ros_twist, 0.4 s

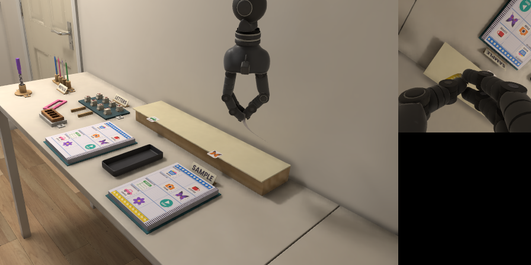R 964 -420 174, 8 0 -100, -69 72 -6, 0, tips 0 -8 176, 15 6 178, -15 6 177. Camera 379 -1062 530, 51 74 -44, 83 -55 5

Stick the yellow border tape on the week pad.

twist: {linear: {x: -0.200, y: 0.094, z: -0.002}, angular: {x: 0.00, y: 0.01, z: -0.48}}
gripper: {position: 0.000}
thumb: {thumb_x: 0.000, thumb_y: 0.000, thumb_z: 0.000}
index: {index_x: 0.000, index_y: 0.000, index_z: 0.000}
middle: {middle_x: 0.000, middle_y: -0.003, middle_z: -0.001}
